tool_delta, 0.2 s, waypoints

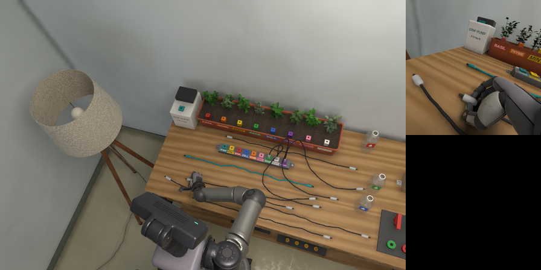R -310 1659 580, -53 84 15, 27 0 96, 4, tips 15 26 91, 15 50 92, 5 36 62, -8 34 56. Base. Camera 2460, -13 89 45, 99 15 0

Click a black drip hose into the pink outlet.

R512504469499491498496t501511495i502489494m500500497r500500497 B500500500
